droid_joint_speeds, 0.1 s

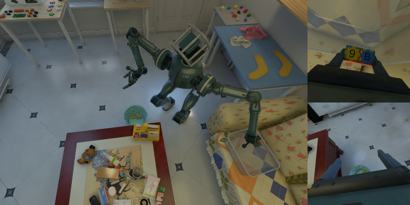R joints -29 130 34 138 68 -86 -58, 410 -332 748, 52 -53 -67, -71 -71 1, 110. L joints 62 115 -104 84 -114 75 130, 1 767 567, -60 38 -71, -53 -85 -2, 73. Torso joints 65. Base. Camera 864 367 1738, -41 -33 -85, -67 74 3

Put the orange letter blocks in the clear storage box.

[0.00, 0.00, 0.00, 0.00, 0.00, 0.00, 0.00, 0.00, -0.03, -0.51, -0.65, -0.40, 0.18, -0.56, 0.35, 0.47, 0.000, 0.000, 0.000, 0.00]
